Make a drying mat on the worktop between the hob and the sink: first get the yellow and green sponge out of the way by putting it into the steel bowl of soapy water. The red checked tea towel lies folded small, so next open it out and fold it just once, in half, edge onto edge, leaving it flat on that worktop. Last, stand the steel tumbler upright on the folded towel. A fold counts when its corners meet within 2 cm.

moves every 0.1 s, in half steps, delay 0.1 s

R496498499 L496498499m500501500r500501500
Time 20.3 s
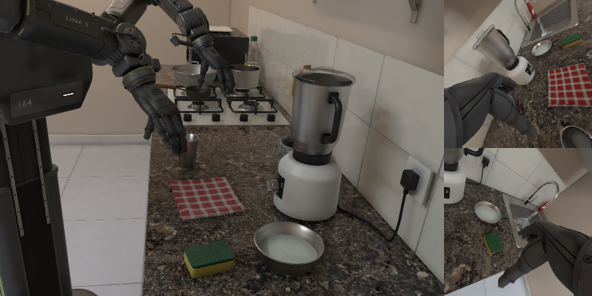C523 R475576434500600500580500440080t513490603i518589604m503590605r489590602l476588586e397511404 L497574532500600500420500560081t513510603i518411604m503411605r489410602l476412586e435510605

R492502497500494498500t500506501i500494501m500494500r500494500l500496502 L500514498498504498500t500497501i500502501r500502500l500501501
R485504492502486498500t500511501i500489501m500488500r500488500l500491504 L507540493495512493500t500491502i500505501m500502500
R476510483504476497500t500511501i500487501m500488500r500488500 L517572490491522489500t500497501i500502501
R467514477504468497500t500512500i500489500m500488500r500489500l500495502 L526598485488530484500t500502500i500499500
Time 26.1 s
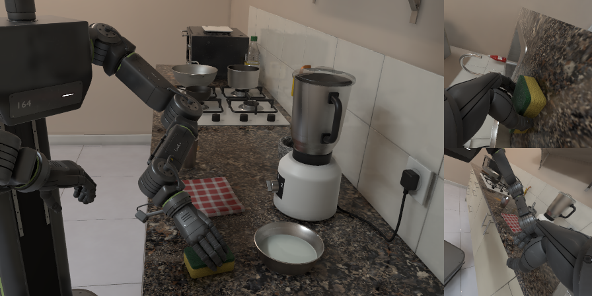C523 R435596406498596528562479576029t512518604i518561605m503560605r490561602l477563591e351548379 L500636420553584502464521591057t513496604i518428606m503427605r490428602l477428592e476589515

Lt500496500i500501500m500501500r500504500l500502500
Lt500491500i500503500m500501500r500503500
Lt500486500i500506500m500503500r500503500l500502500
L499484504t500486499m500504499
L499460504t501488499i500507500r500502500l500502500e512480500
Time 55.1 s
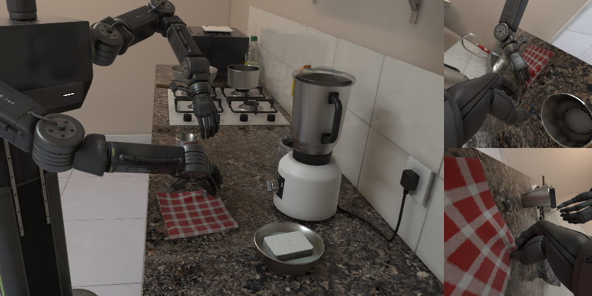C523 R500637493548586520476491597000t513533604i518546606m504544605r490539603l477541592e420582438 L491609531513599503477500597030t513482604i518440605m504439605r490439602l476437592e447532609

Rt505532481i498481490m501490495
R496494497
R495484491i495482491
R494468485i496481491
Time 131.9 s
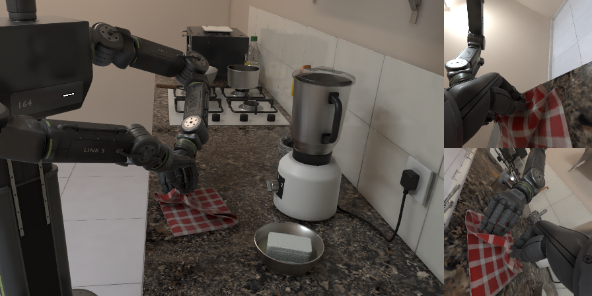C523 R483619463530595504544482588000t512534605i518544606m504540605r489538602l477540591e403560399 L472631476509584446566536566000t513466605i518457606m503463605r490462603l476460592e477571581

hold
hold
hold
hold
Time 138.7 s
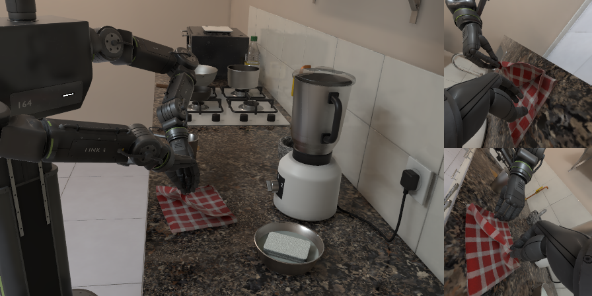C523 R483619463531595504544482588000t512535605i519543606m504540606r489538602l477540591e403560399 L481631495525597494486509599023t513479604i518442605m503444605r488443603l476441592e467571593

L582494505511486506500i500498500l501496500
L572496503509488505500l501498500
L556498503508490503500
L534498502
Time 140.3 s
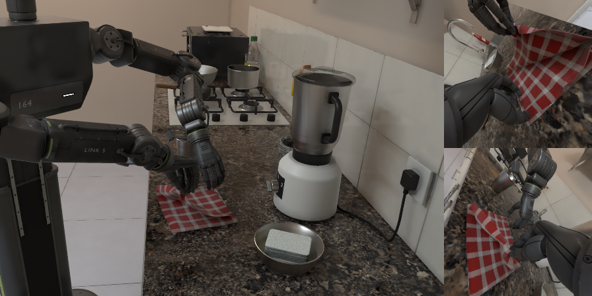C523 R483619463530595504544482588000t512535605i519543606m504540606r489538602l477540591e403560399 L496634499519598508463499593033t513483604i518438605m503438605r489438602l477436592e470572589

L494524503
hold
hold
hold
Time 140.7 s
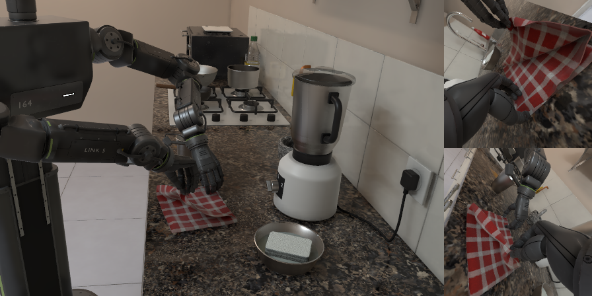C523 R483619463530595504544482588000t512535605i519543606m504540606r489538602l477540591e403560399 L496637500519598509460499592033t513483604i518438605m503438605r489438602l477436592e469575589

L498498502
L498496502
hold
L498496500
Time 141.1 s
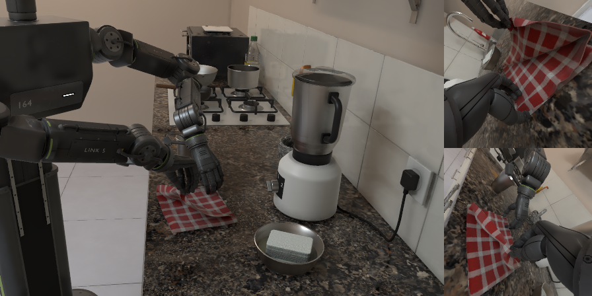C523 R483619463530595504544482588000t512535605i519543606m504540606r489538602l477540591e403560399 L496637500518598509460499592033t513483604i518438605m503438605r489438602l477436592e469575589

Li500501500
hold
hold
hold
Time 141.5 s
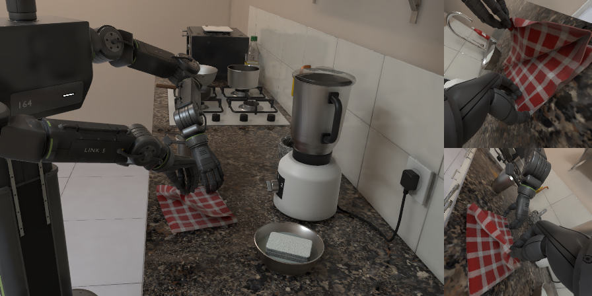C523 R483619463530595504544482588000t512535605i519543606m504540606r489538602l477540591e403560399 L496637500518598510460499592032t513483604i518439605m503438605r489438602l477436592e469575589

hold
hold
hold
hold
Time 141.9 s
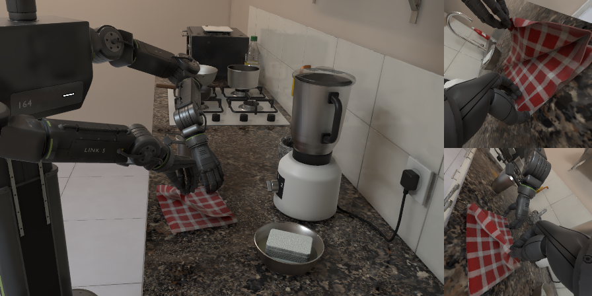C523 R483619463530595504544482588000t512535605i519543606m504540606r489538602l477540591e403560399 L496637500518598510460499592032t513483604i518439605m503438605r489438602l477436592e469575589

hold
hold
hold
hold
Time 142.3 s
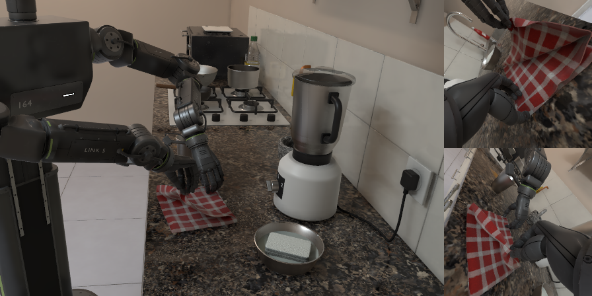C523 R483619463530595504544482588000t512535605i519543606m504540606r489538602l477540591e403560399 L496637500518598510460499592032t513483604i518439605m503438605r489438602l477436592e469575589

hold
hold
hold
hold
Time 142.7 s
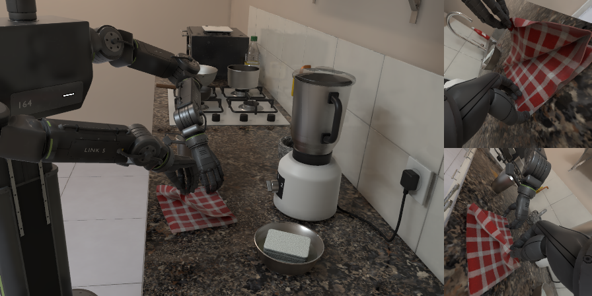C523 R483619463530595504544482588000t512535605i519543606m504540606r489538602l477540591e403560399 L496637500518598510460499592032t513483604i518439605m503438605r489438602l477436592e469575589

hold
hold
hold
hold
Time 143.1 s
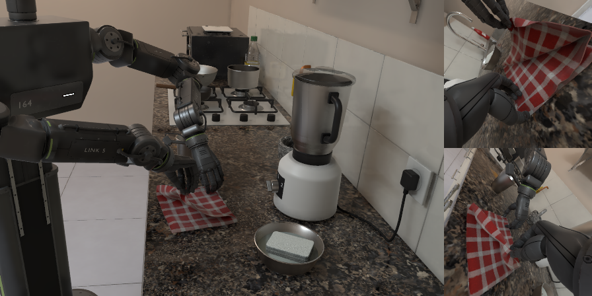C523 R483619463530595504544482588000t512535605i519543606m504540606r489538602l477540591e403560399 L496637500518598510460499592032t513483604i518439605m503438605r489438602l477436592e469575589

hold
hold
hold
hold
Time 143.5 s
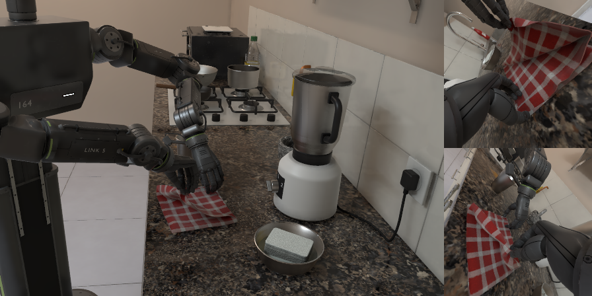C523 R483619463530595504544482588000t512535605i519543606m504540606r489538602l477540591e403560399 L496637500518598510460499592032t513483604i518439605m503438605r489438602l477436592e469575589

hold
hold
hold
hold
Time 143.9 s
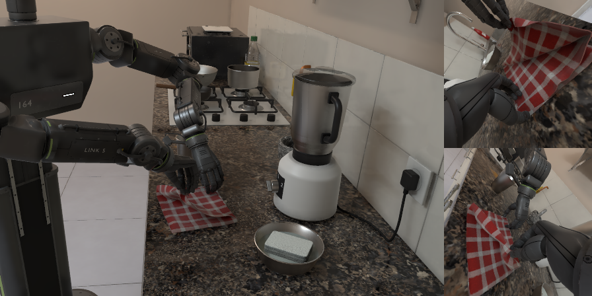C523 R483619463530595504544482588000t512535605i519543606m504540606r489538602l477540591e403560399 L496637500518598510460499592032t513483604i518439605m503438605r489438602l477436592e469575589

hold
hold
hold
hold
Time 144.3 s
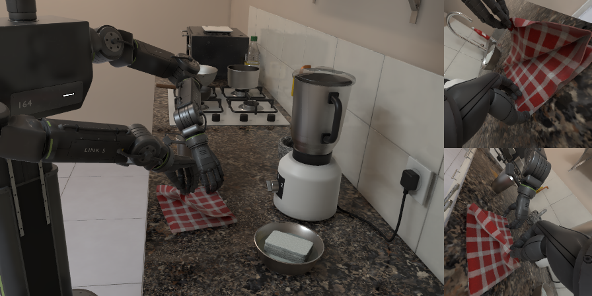C523 R483619463530595504544482588000t512535605i519543606m504540606r489538602l477540591e403560399 L496637500518598510460499592032t513483604i518439605m503438605r489438602l477436592e469575589

hold
L498500500t500496500i500504500m500505500r500504500l500503500
Lt500495500l500504500
Li500504500m500505500r500504500l500504500
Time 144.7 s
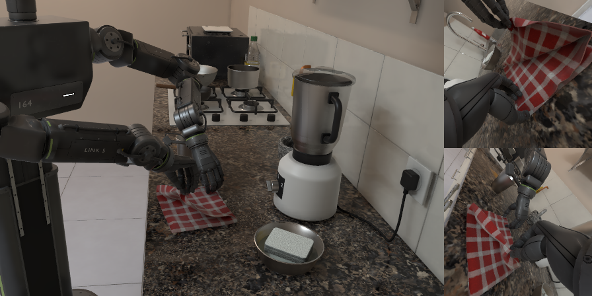C523 R483619463530595504544482588000t512535605i519543606m504540606r489538602l477540591e403560399 L496637500518598510460499592028t513481604i518441605m503441605r489440602l477438592e469575589

Lt500496500i500504500m500505500r500504500l500505500
Lt500496500i500504500r500504500l500505500
Lr500504500
Lt500491498i500505499m500503499r500507500l500506500
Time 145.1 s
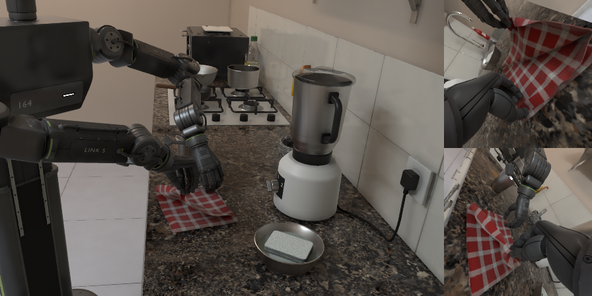C523 R483619463530595504544482588000t512535605i519543606m504540606r489538602l477540591e403560399 L496637500518598510460499592018t513476604i518445605m503446605r489445602l477444592e469575589

Lt502480493i499511497m500506498l500506500
Lt502477491i499513496m500507498r500505500
Lt501488495i500507497r500503500l500503500
Lt500496499i500504499m500502500r500503500l500503500
